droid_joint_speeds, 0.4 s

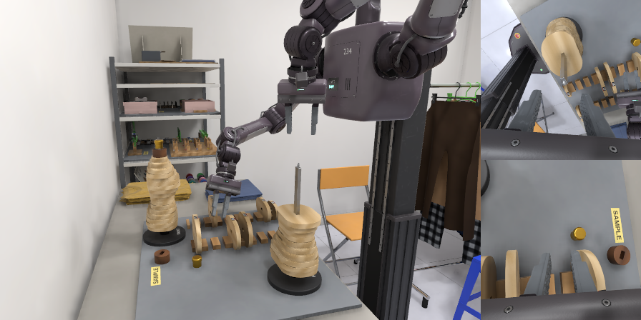R joints 25 35 -45 87 -50 -28 6, 509 -89 159, 29 43 -85, 95 -5 30, 24. L joints -25 136 35 132 -48 39 -132, 349 162 468, -13 -20 -97, 84 -55 0, 49. Torso joints 931. Base. Camera 736 898 580, -28 -93 -23, -96 29 0

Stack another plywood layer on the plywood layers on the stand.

[0.84, -0.46, -0.15, -1.43, -0.72, 0.42, 0.02, 0.78, 0.01, -0.01, 0.00, 0.01, 0.00, 0.00, 0.01, 0.55, -0.001, 0.000, 0.000, 0.000]
